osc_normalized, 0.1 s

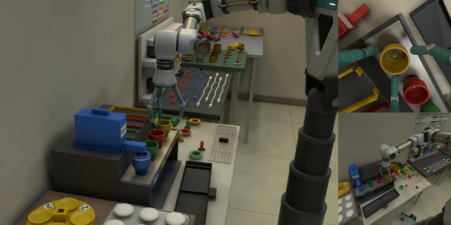R 516 -161 191, 0 1 -100, -9 100 1, 64, tips 0 -39 200, 33 19 199, -33 19 199. Base. Camera 765 1079 742, -20 -91 -37, -98 20 3

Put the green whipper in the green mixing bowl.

[-0.022, -0.042, 0.103, 0.000, 0.000, 0.000, 0.27, 0.000, 0.000, 0.000, 0.000, 0.000, 0.000, 0.000, 0.000, 0.000, 0.000, 0.000, 0.000]
